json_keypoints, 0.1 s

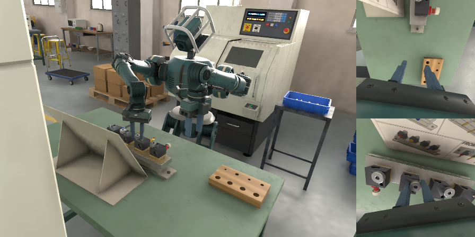R 550 -18 127, 0 0 -100, 27 -96 0, 27. L 603 253 245, 0 0 -100, -93 36 0, 46. Base. Camera 1327 496 631, -84 -35 -41, -41 91 6
{"right": {"points": [550.3, -17.5, 247.3, 544.0, 5.0, 127.3, 556.9, -40.0, 127.3]}, "left": {"points": [602.8, 252.7, 365.0, 571.9, 264.5, 245.1, 633.3, 241.0, 245.0]}, "base": [0.0, 0.0, 0.000]}

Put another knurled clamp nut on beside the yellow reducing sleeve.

{"right": {"points": [550.6, -17.7, 245.3, 553.6, -1.7, 125.3, 546.0, -34.5, 125.4]}, "left": {"points": [602.9, 252.8, 365.0, 572.0, 264.6, 245.1, 633.4, 241.2, 244.9]}, "base": [0.2, 0.2, 0.000]}
